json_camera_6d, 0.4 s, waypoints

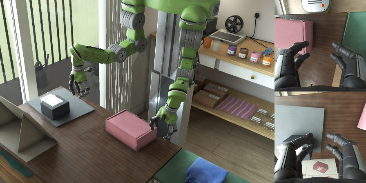R -321 11 1785, -4 86 51, 76 36 -54, 34, tips 18 -26 147, 18 25 146, -18 25 146, -18 -25 147. L 115 191 1559, -25 74 63, 74 56 -37, 60, tips 18 38 146, 18 -38 146, -18 -38 147, -18 38 147. Base. Camera 1968, 5 -86 -51
{"right": {"position": [-0.321, 0.011, 1.785], "rotation": [0.649, -0.362, 0.669, 0.759, 0.359, -0.542], "gripper": 0.034, "thumb": [0.018, -0.026, 0.147], "index": [0.018, 0.025, 0.146], "middle": [-0.018, 0.025, 0.146], "ring": [-0.018, -0.025, 0.147]}, "left": {"position": [0.115, 0.191, 1.559], "rotation": [0.624, -0.375, 0.685, 0.741, 0.561, -0.369], "gripper": 0.060, "thumb": [0.018, 0.038, 0.146], "index": [0.018, -0.038, 0.146], "middle": [-0.018, -0.038, 0.147], "ring": [-0.018, 0.038, 0.147]}, "base": [0.000, 0.000, 0.000]}

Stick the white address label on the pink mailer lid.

{"right": {"position": [-0.318, 0.010, 1.784], "rotation": [0.649, -0.361, 0.669, 0.759, 0.361, -0.542], "gripper": 0.035, "thumb": [0.018, -0.026, 0.147], "index": [0.018, 0.025, 0.147], "middle": [-0.018, 0.026, 0.146], "ring": [-0.018, -0.026, 0.147]}, "left": {"position": [0.117, 0.191, 1.559], "rotation": [0.624, -0.374, 0.686, 0.741, 0.562, -0.368], "gripper": 0.060, "thumb": [0.018, 0.038, 0.146], "index": [0.018, -0.038, 0.146], "middle": [-0.018, -0.038, 0.147], "ring": [-0.018, 0.038, 0.147]}, "base": [0.014, -0.021, 0.010]}
